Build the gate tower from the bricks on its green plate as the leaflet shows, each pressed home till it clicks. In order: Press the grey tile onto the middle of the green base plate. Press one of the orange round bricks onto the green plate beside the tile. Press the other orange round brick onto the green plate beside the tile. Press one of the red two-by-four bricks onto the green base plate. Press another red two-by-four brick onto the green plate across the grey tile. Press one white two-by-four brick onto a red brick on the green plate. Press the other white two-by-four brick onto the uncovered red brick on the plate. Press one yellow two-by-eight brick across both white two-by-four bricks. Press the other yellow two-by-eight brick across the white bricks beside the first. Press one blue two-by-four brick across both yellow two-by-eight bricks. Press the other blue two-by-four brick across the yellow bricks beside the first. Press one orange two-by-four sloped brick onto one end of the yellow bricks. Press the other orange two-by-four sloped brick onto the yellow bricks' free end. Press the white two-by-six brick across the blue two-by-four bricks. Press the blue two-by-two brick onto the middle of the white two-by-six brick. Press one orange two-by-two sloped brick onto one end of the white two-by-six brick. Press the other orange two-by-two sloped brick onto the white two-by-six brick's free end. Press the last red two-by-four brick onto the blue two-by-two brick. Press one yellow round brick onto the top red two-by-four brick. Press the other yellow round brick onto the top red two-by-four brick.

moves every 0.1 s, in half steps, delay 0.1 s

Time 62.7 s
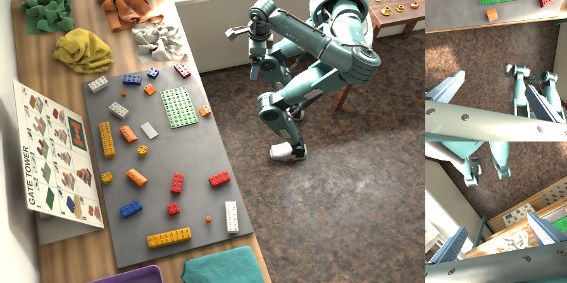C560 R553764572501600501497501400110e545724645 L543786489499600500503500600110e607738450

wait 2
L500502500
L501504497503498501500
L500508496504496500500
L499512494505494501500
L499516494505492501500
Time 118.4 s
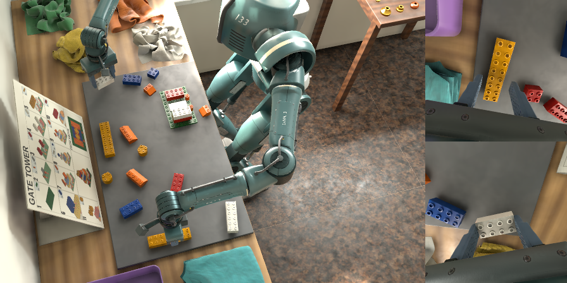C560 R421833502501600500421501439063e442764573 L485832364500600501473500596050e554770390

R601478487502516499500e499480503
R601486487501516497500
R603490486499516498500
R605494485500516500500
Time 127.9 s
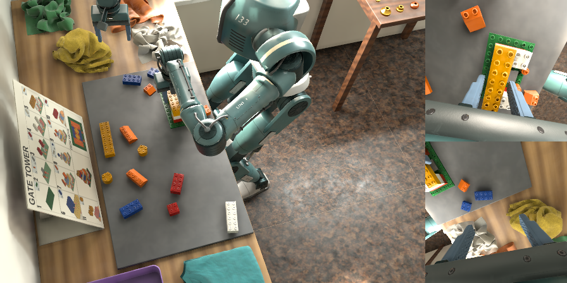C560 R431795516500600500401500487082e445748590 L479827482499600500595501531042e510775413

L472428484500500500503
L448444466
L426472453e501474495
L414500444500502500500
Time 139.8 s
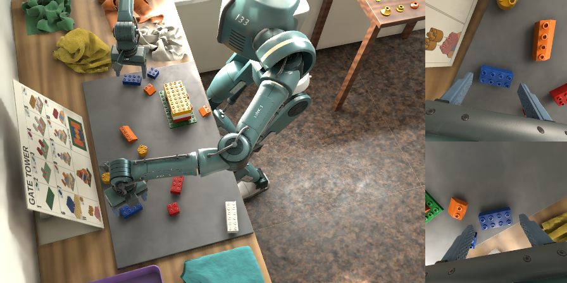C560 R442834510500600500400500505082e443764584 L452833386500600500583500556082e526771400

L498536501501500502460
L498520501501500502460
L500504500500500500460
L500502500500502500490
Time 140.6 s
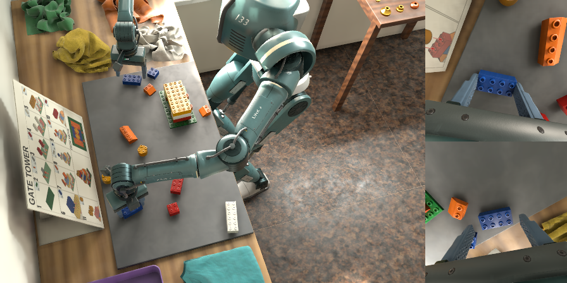C560 R442834510500600500400500505082e443764584 L452839386500600500583500556062e525774401

L502486508
L507468519500502500500e516480488
L515452545500504500500e528472481
L526448573500506500500
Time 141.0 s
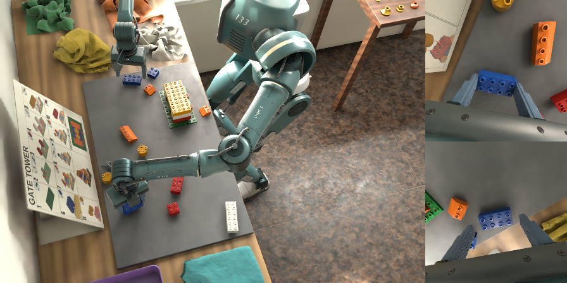C560 R442834510500600500400500505082e443764584 L453835388499600500583501555062e526773400

L531452593500508500500
L535460600502508499500
L536468604502508499500
L536470604502508499500
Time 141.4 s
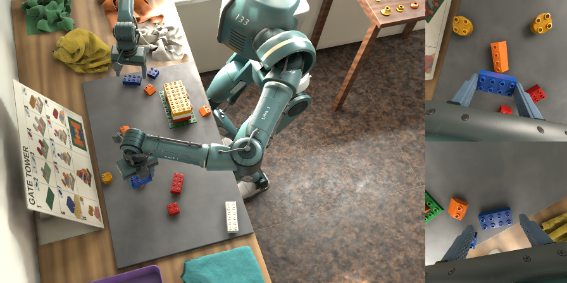C560 R442834510500600500400500505082e443764584 L459825407499600499586501551062e533769396

L537474606502508499500
L537476606502508499500
L535480607502510499500e485494506
L535482607502510499500e477490509
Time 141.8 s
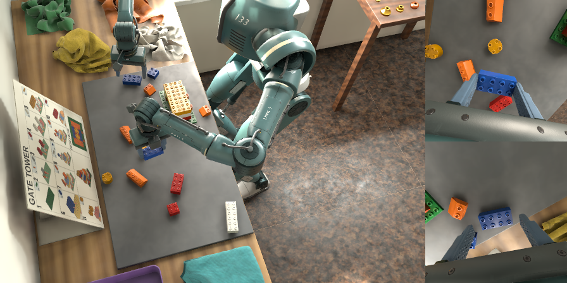C560 R442834510500600500400500505082e443764584 L467820429499600500589501545062e535768395

L538486608501508497500
L537488606501508497500
L535486607500510500500
L535490607500510500500
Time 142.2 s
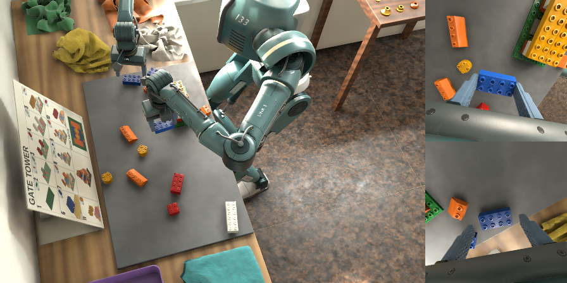C560 R442834510500600500400500505082e443764584 L474817452500600500592500539062e529767398

L537494606500508500500
L535498603502508499500
L530508587502508499500
L522516566502506499500
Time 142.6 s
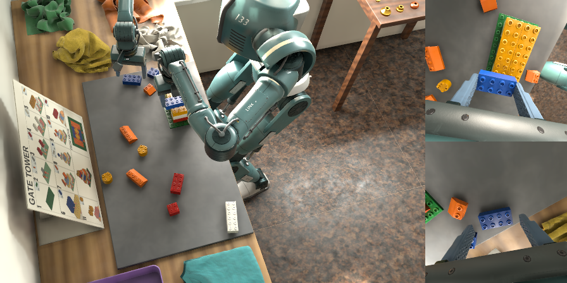C560 R442834510500600500400500505082e443764584 L482816473500600500594501533062e517768406

L513522539
L505522513e493506509
L502516499
L499506498
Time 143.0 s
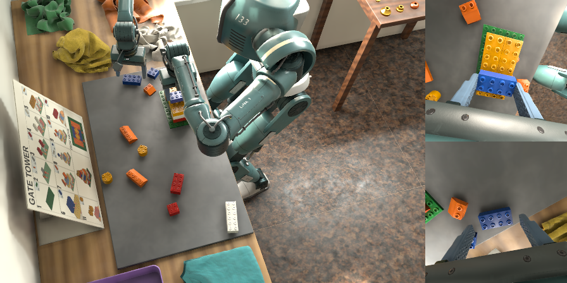C560 R442834510500600500400500505082e443764584 L484820480500600500595500532062e511771410

hold
hold
L499500498
L499500498501502502500
L499502498
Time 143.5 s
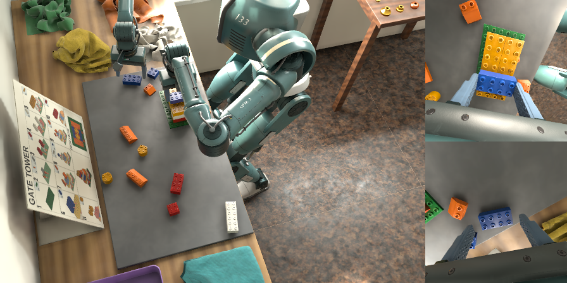C560 R442834510500600500400500505082e443764584 L484821480500600500595500532062e512771410

hold
L500506500
L500508500
L500514500
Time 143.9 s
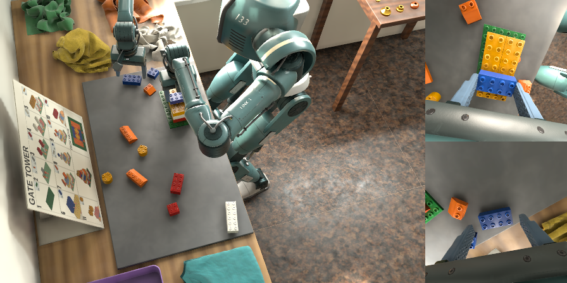C560 R442834510500600500400500505082e443764584 L484821480499600501595501531062e512771410

L500518500
L500526500
L500534500
hold
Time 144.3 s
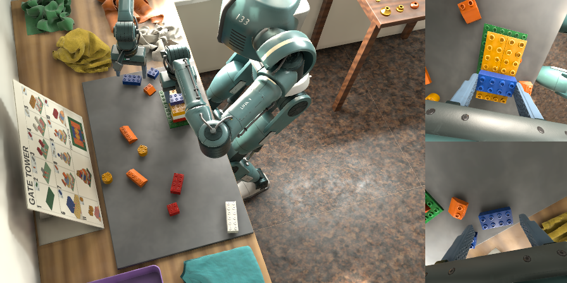C560 R442834510500600500400500505082e443764584 L484823480499600501595501531063e512772410

hold
L502524499
hold
R497504499 L502522499
R499522498499502498500 L500512500
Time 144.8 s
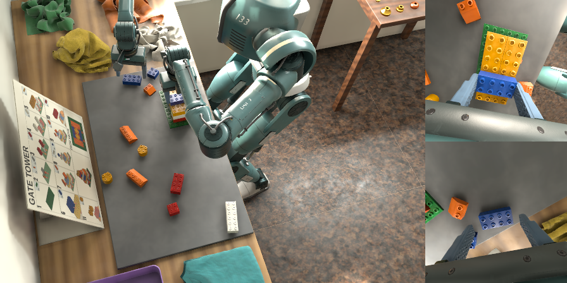C560 R442834510500600500400500505082e443764584 L484824480499600501595501531063e512772410

R499540498499502498460 L500502500501498497511
R499536498499500498460 L500500500
R499516498500500500460 L502500499500500500500
R500504500500500500460 L502498499
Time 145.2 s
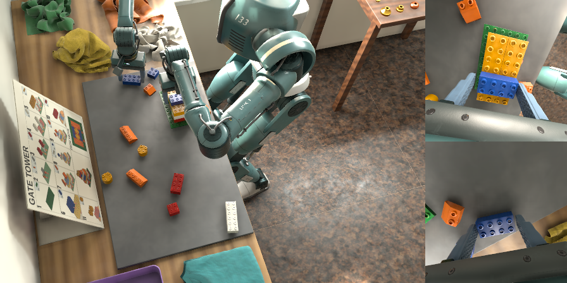C560 R442840510501600500400501505065e443768583 L484824480500600501595500532074e512772410

R501502502500500500490
R500502500500500500490
R500502500500500500490
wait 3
L500484500500498500508
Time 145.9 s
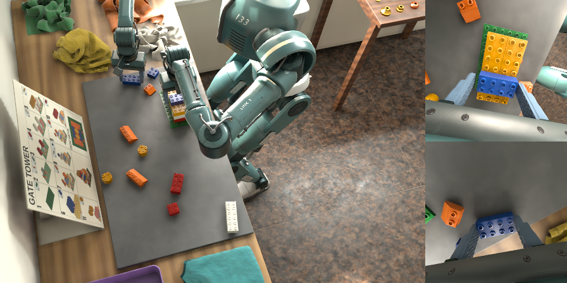C560 R442840510501600500400501506063e443768583 L484823480499600501595501531074e513772410

L498464497500496500500
L492434486500488500500
L486416471500476500500
L475422450500454500500
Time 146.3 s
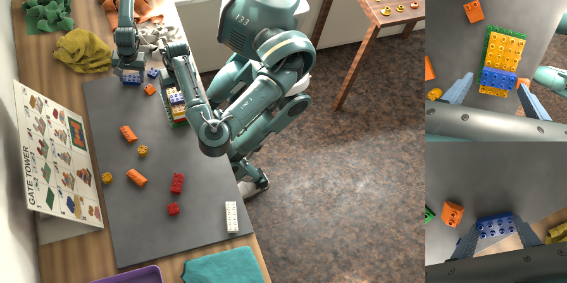C560 R442840510501600500400501505063e443768583 L483816479499600501594501535082e513769409

L467442431499436498500
L463470422499428498500
R500498500 L464492419500426500500e539488472
R502484499 L464510419498426501500
